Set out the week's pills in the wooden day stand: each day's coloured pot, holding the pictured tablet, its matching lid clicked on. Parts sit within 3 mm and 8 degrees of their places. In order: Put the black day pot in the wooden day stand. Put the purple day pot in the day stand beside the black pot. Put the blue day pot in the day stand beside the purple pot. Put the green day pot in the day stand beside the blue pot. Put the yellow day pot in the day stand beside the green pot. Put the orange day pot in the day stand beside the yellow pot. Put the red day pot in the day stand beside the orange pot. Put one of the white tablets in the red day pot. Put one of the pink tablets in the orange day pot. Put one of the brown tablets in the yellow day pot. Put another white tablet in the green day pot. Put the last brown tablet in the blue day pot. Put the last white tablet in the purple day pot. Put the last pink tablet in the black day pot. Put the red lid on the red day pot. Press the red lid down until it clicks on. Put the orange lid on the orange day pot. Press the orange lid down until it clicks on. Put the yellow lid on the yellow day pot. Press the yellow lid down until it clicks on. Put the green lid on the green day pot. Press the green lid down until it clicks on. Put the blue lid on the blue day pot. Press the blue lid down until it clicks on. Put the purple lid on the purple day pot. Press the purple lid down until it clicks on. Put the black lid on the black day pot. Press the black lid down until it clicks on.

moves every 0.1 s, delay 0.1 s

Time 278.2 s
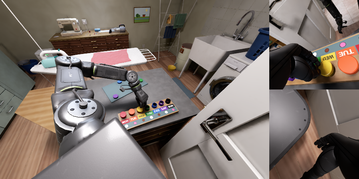C547 R543752178469587461567549557080t513490603i518589604m503590605r489590602l476588586e549629181 L510624333500600500427500568026t513479605i521440607m506441606r492466552l482467547e427558335 E548547

L503500548501480500500r500500502
L503500550501477500500l500500501
L503500549501476500500r500500501l500500501
L503499547501476500500
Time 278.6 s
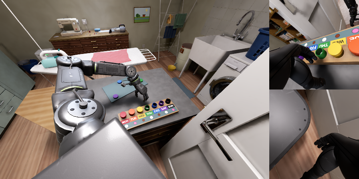C547 R543752178469587461567549557080t513490603i518589604m503590605r489590602l476588586e549629181 L511625349500600499413500549048t513491604i520431605m506430605r492466555l482467549e429558335 E548547

L503499545501476500500
L503499544501476500500
L502500543501475500500
L503499542501475500500
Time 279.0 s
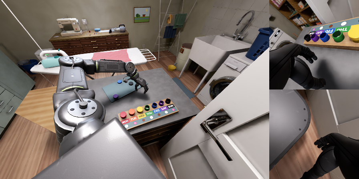C547 R543752178469587461567549557080t513490603i518589604m503590605r489590602l476588586e549629181 L512625365500600499403500522048t513491604i520431605m506430605r492466555l482467550e431559337 E548547

L503499542501476500500
L503499543501476500500
L503499544501476500500e514501507
L503499545501475500500
